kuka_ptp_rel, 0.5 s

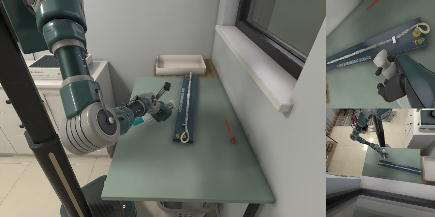R joints -22 49 -23 113 11 -27 147, 397 -173 103, 53 77 -34, 39 -58 -71, 0, tips 7 36 120, 24 66 126, 7 29 79, -7 23 85, -16 26 89. Torso joints 896. Base. Camera -97 -766 638, 52 62 -58, 76 -64 -1

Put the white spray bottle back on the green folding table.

PTP_REL {A1 -4.89, A2 3.85, A3 2.15, A4 0.95, A5 -0.44, A6 8.68, A7 -0.79}
SET_thumb({thumb_x -3.1, thumb_y -13.8, thumb_z 3.7})
SET_index({index_x -2.0, index_y 8.4, index_z -0.5})
